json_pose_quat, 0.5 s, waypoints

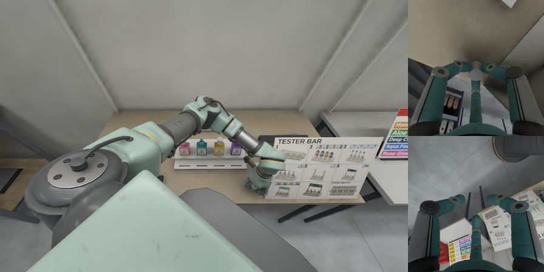R 334 -459 1218, 0 0 -100, 42 91 0, 44, tips 0 -30 147, 26 15 146, -26 16 147. L 424 18 857, 0 0 -100, 99 14 0, 20, tips 0 18 145, 15 -8 146, -17 -10 145. Base. Head 38 50. Camera 87 44 1517, 51 40 -76, 61 -79 0
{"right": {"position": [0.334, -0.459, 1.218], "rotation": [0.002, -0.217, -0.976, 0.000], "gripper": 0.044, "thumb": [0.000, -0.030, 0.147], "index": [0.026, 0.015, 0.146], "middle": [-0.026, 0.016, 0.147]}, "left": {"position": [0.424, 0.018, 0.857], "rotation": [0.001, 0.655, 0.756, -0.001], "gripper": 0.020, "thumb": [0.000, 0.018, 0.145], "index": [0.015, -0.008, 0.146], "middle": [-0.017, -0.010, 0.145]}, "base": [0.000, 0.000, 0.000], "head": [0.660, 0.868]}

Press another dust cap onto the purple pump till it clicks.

{"right": {"rotation": [0.003, -0.217, -0.976, 0.002], "middle": [-0.026, 0.015, 0.147]}, "left": {"position": [0.427, 0.020, 0.964], "rotation": [0.002, 0.652, 0.758, -0.002], "gripper": 0.006, "thumb": [0.000, 0.004, 0.139], "index": [-0.004, 0.002, 0.134], "middle": [0.002, 0.001, 0.135]}, "base": [0.000, 0.000, -0.001], "head": [0.649, 0.870]}
